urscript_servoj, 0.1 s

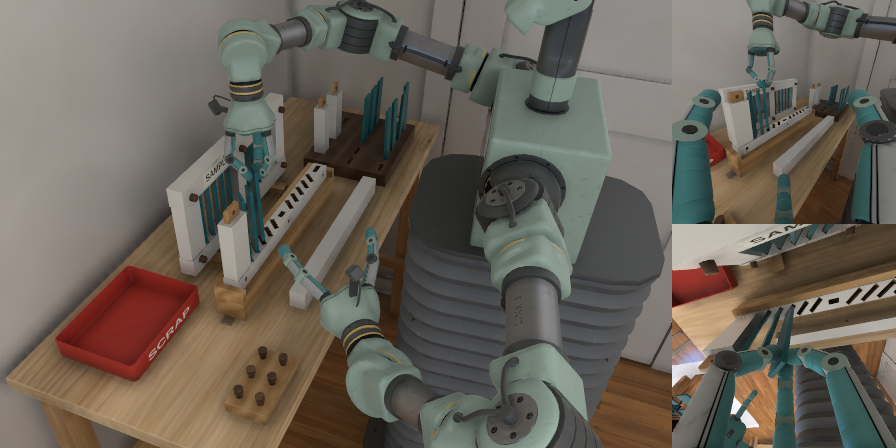R joints 104 6 -91 71 -104 109 -9, 520 46 214, -9 13 -99, -77 -63 -1, 3, tips 0 -13 145, 6 5 143, -6 5 143. L joints 58 99 -101 138 -126 -41 -37, 321 235 196, 56 -83 6, -74 -46 50, 142, tips 0 82 147, 71 -41 147, -71 -41 147. Torso joints 343. Base. Camera 124 945 847, 20 -76 -61, -96 -27 2
servoj([1.8190, 0.1085, -1.5964, 1.2424, -1.8161, 1.9053, -0.1536]) # right
rq_move(250) # right
set_thumb([0.000, -0.013, 0.145]) # right
set_index([0.006, 0.005, 0.143]) # right
set_middle([-0.006, 0.005, 0.143]) # right
servoj([1.0042, 1.7308, -1.7617, 2.4133, -2.1991, -0.7193, -0.6421]) # left
rq_move(0) # left
set_thumb([0.000, 0.082, 0.147]) # left
set_index([0.071, -0.041, 0.147]) # left
set_middle([-0.071, -0.041, 0.147]) # left
set_torso([0.343])
set_base([0.000, 0.000, 0.0000])

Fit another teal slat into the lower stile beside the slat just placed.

servoj([1.8053, 0.1132, -1.5971, 1.2532, -1.8215, 1.8929, -0.1434]) # right
rq_move(255) # right
set_thumb([0.000, 0.001, 0.138]) # right
set_index([-0.005, -0.003, 0.135]) # right
set_middle([0.006, -0.004, 0.134]) # right
set_base([0.000, 0.000, -0.0003])
